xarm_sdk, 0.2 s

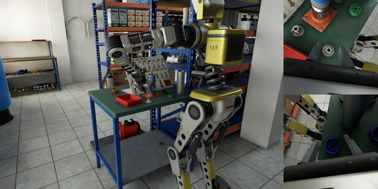R 320 -229 61, -22 67 -71, 95 31 0, 68. L 341 189 66, 25 -58 -77, -92 -39 -1, 46. Base. Camera -651 853 426, 81 -50 -30, -53 -85 -2
right.set_servo_cartesian([320.1, -229.2, 61.5, -179.9, -45.0, 108.1])
right.set_gripper_position(529)
left.set_servo_cartesian([341.1, 188.9, 66.2, -179.6, -39.3, -67.0])
left.set_gripper_position(357)
base.move(0.0, 0.0, 0.0)

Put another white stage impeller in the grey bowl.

right.set_servo_cartesian([320.2, -229.3, 61.5, -179.9, -45.0, 108.1])
left.set_servo_cartesian([341.2, 188.9, 53.3, -179.6, -38.8, -67.5])
left.set_gripper_position(226)
